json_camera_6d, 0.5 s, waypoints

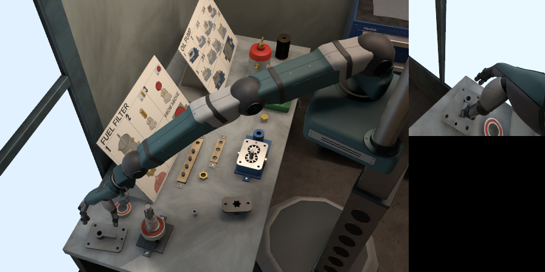R -310 253 1235, -4 87 49, -99 -11 12, 75, tips 15 2 125, 24 92 125, 7 92 125. Camera 1207, -2 -64 -77
{"arm": {"position": [-0.310, 0.253, 1.235], "rotation": [-0.156, 0.478, -0.864, -0.987, -0.107, 0.119], "gripper": 0.075, "thumb": [0.015, 0.002, 0.125], "index": [0.024, 0.092, 0.125], "middle": [0.007, 0.092, 0.125]}}

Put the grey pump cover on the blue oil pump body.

{"arm": {"position": [-0.305, 0.303, 1.289], "rotation": [-0.156, 0.479, -0.864, -0.987, -0.108, 0.119], "gripper": 0.075, "thumb": [0.015, 0.002, 0.125], "index": [0.024, 0.092, 0.125], "middle": [0.007, 0.092, 0.125]}}
